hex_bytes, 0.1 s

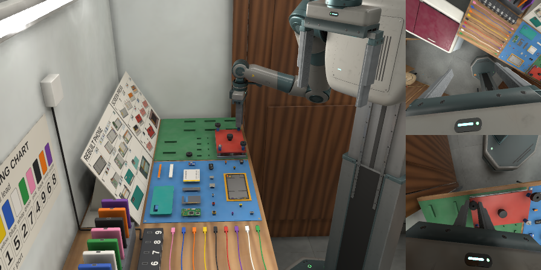R 156 772 1610, 0 100 -1, -26 0 -96, 26. L 254 281 735, 0 100 0, -62 0 79, 128. Base. Camera 843, -1 46 89, 100 2 0

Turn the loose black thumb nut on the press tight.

8008008007FD7FEA69D5E800800800800800800000800800800
